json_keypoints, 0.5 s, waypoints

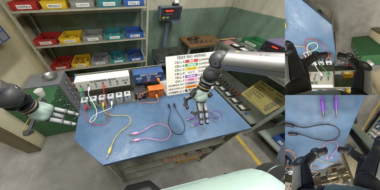R 454 -350 982, -22 31 -92, -97 -20 16, 23, tips 0 -21 129, 23 103 129, 0 20 131, -23 103 129. L 491 339 1037, 21 -4 -98, 17 99 -1, 21, tips 0 20 129, 23 -101 131, 0 -19 131, -23 -102 129. Base. Camera 133 -15 1515, 68 -13 -72, -19 -98 0
{"right": {"points": [480.5, -387.4, 1093.3, 475.0, -345.7, 978.8, 433.1, -354.4, 985.9], "thumb": [0.0, -21.2, 129.1], "index": [23.0, 102.9, 128.8], "middle": [0.0, 19.9, 130.6], "ring": [-23.0, 102.6, 128.9]}, "left": {"points": [465.8, 343.8, 1154.4, 494.2, 359.1, 1037.0, 487.2, 318.6, 1037.2], "thumb": [0.0, 20.2, 129.1], "index": [23.0, -100.6, 131.0], "middle": [0.0, -18.6, 130.7], "ring": [-23.0, -102.2, 129.1]}, "base": [0.0, 0.0, 0.000]}

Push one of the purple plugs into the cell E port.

{"right": {"points": [488.7, -441.7, 1025.4, 484.4, -400.0, 910.8, 441.6, -408.9, 917.7], "thumb": [0.0, -21.0, 129.0], "index": [23.0, 102.8, 129.2], "middle": [0.0, 20.1, 130.5], "ring": [-23.0, 102.8, 128.7]}, "left": {"points": [465.9, 343.3, 1154.6, 494.4, 359.0, 1037.2, 487.3, 318.0, 1037.4], "thumb": [0.0, 20.3, 129.2], "index": [23.0, -103.3, 128.4], "middle": [0.0, -17.9, 130.6], "ring": [-23.0, -102.3, 128.8]}}
